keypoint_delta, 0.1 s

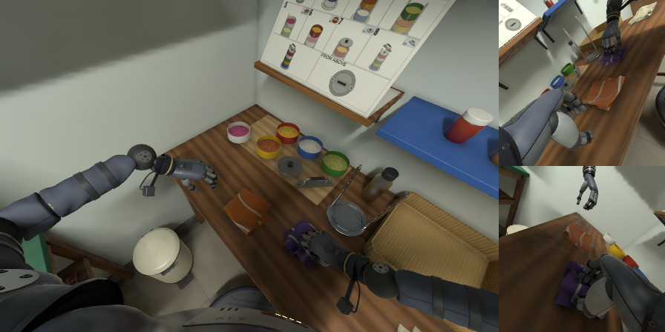R 192 676 172, -18 96 19, -65 -26 72, 35, tips 15 21 123, 21 71 125, 4 71 125, -13 71 121, -27 73 110. L -159 584 359, 18 98 3, -97 18 -16, 40, tips 15 -20 125, 21 -75 125, 4 -75 125, -13 -75 122, -28 -77 109. Base. Head 8 52. Camera 697, 0 79 62, 100 0 0

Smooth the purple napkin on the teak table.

R495500505517504482497501504t500488501i500505500m500505500r500505500l500505500 L500500500496501499505499500t500500500i500500500m500500500r500500500l500500500 B500500500 E501500
